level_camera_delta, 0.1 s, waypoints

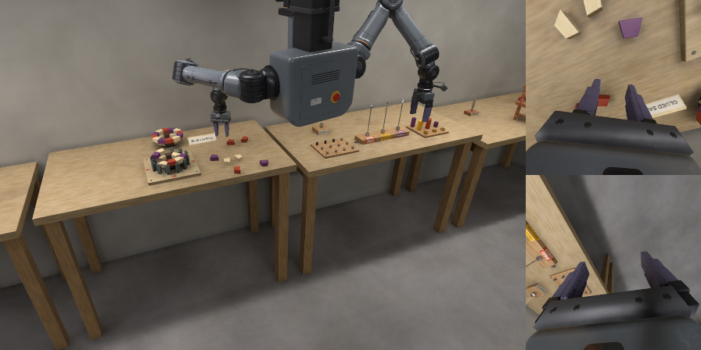R 733 674 1656, 0 100 0, 20 0 -98, 94. L -230 816 1791, 0 100 0, -98 0 22, 46. Base. Camera 1782, -1 51 86, 100 2 0

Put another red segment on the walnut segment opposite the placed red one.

R500500500500499500500 L551508555500494500500 B500500500
